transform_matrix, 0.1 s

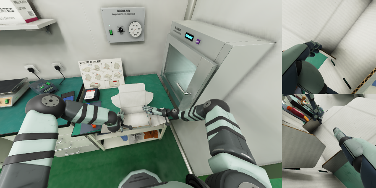R 521 -152 824, 11 53 -84, 59 64 49, 22, tips 47 87 63, 22 118 85, 3 126 89, -15 122 82. L 488 63 848, 5 -1 -100, -99 11 -5, 81, tips 14 32 88, 18 -111 89, 3 -111 91, -10 -111 88. Base. Camera 133 -15 1492, 69 -12 -71, -17 -99 0
right matrix: -0.799 0.590 0.114 0.521 0.551 0.644 0.531 -0.152 0.241 0.487 -0.839 0.824; gripper: 0.022; thumb: 0.047 0.087 0.063; index: 0.022 0.118 0.085; middle: 0.003 0.126 0.089; ring: -0.015 0.122 0.082
left matrix: -0.107 -0.993 0.045 0.488 -0.994 0.106 -0.008 0.063 0.003 -0.046 -0.999 0.848; gripper: 0.081; thumb: 0.014 0.032 0.088; index: 0.018 -0.111 0.089; middle: 0.003 -0.111 0.091; ring: -0.010 -0.111 0.088
base: 0.000 0.000 0.000

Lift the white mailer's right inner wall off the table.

right matrix: -0.799 0.591 0.112 0.520 0.551 0.643 0.532 -0.154 0.242 0.487 -0.839 0.817; thumb: 0.046 0.087 0.063; index: 0.022 0.119 0.083; middle: 0.003 0.128 0.086; ring: -0.015 0.122 0.083
left matrix: -0.106 -0.994 0.039 0.489 -0.994 0.106 -0.007 0.062 0.002 -0.039 -0.999 0.846; thumb: 0.016 0.031 0.089; index: 0.015 -0.109 0.090; middle: 0.007 -0.109 0.092; ring: -0.010 -0.111 0.087
